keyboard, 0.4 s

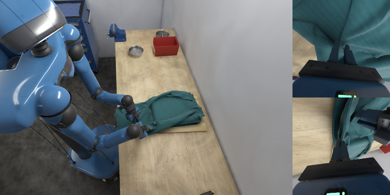R 21 996 456, 30 85 44, -46 -28 85, 4. L -41 1071 546, 25 95 -20, 63 -1 78, 20. Base. Camera 1991, 2 81 58, 100 -3 0

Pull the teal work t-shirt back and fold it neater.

L> d5 r43 w20 i1 e2 l3 z9
